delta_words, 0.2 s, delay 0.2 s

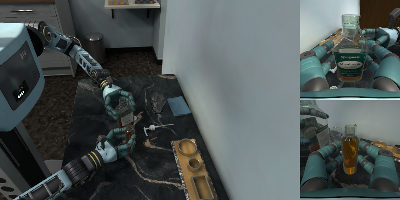R -64 615 492, 71 4 70, 70 -1 -71, 30, tips 19 -23 131, 19 24 131, -19 24 131, -19 -23 131. L -88 571 591, 56 19 -81, -83 10 -55, 66, tips 19 41 131, 19 -41 131, -19 -40 131, -19 41 131. Base. Camera 717, 2 65 76, 100 -3 0

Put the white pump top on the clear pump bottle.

R right 0 tipaway 0 close 15t500517494i500475490m500476491r500523491 L left 38 down 10 near 3 tipnear 7 cw 8 tipleft 2 close 15t500481498i500528495m500528495r500472495 B500500500
